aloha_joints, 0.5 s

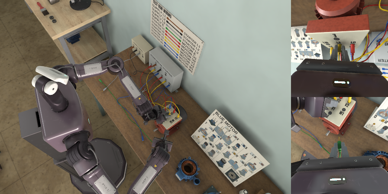R joints 38 66 -45 108 -59 -7 66, 511 -217 205, 35 44 -82, 78 -62 0, 11. L joints 89 -2 -115 76 -55 -43 -14, 613 -67 186, 74 0 -67, 0 100 0, 11. Torso joints 835. Base. Camera 250 -576 1520, 18 45 -87, 93 -38 0
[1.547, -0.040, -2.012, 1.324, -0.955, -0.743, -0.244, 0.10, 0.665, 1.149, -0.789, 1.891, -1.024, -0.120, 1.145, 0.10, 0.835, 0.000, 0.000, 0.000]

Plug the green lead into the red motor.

[1.549, -0.037, -2.008, 1.330, -0.958, -0.740, -0.244, 0.21, 0.665, 1.147, -0.790, 1.889, -1.025, -0.120, 1.144, 0.00, 0.835, 0.000, 0.000, 0.000]
